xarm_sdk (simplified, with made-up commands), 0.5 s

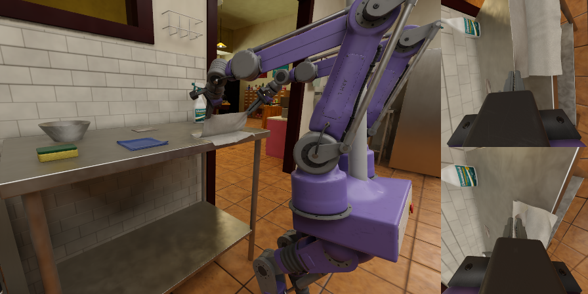R 396 -98 1010, 70 14 -70, -71 0 -70, 6. L 398 181 1011, 65 -37 -66, -71 0 -70, 2. Camera -283 774 1102, 69 -68 -25, -70 -71 2
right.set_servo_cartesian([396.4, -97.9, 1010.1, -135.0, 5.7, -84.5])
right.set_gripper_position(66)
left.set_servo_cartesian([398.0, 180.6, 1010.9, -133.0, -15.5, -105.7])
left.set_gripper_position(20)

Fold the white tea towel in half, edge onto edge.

right.set_servo_cartesian([362.2, -97.5, 957.2, -126.6, 5.1, -83.6])
right.set_gripper_position(55)
left.set_servo_cartesian([363.1, 180.7, 958.0, -124.6, -12.9, -107.7])
left.set_gripper_position(0)
